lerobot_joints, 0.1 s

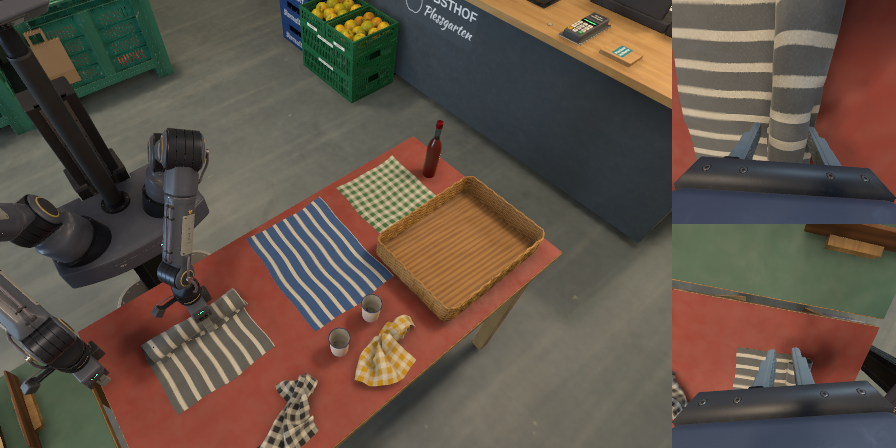R joints 3 33 6 90 -27 61 91, 508 -235 171, -1 0 -100, -97 -25 1, 22. L joints -20 54 3 104 -51 32 -24, 456 30 31, 15 1 -99, -99 1 -15, 64. Torso joints 537. Base. Camera 1118 1 1216, -47 36 -80, 62 78 -1
{"right_j1.pos": 3.3, "right_j2.pos": 33.3, "right_j3.pos": 5.7, "right_j4.pos": 89.9, "right_j5.pos": -26.8, "right_j6.pos": 60.6, "right_j7.pos": 91.2, "right_grip.pos": 20, "left_j1.pos": -20.3, "left_j2.pos": 54.3, "left_j3.pos": 3.0, "left_j4.pos": 103.8, "left_j5.pos": -51.3, "left_j6.pos": 32.0, "left_j7.pos": -23.6, "left_grip.pos": 58, "t1.pos": 537.2, "forward.pos": 0.0, "left.pos": 0.0, "turn_left.pos": 0.0}

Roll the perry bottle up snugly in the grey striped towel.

{"right_j1.pos": 3.3, "right_j2.pos": 33.3, "right_j3.pos": 5.7, "right_j4.pos": 89.8, "right_j5.pos": -26.8, "right_j6.pos": 60.6, "right_j7.pos": 91.2, "right_grip.pos": 20, "left_j1.pos": -33.0, "left_j2.pos": 54.4, "left_j3.pos": -10.7, "left_j4.pos": 110.4, "left_j5.pos": -64.3, "left_j6.pos": 18.9, "left_j7.pos": -4.5, "left_grip.pos": 58, "t1.pos": 537.1, "forward.pos": 0.0, "left.pos": 0.0, "turn_left.pos": 0.0}
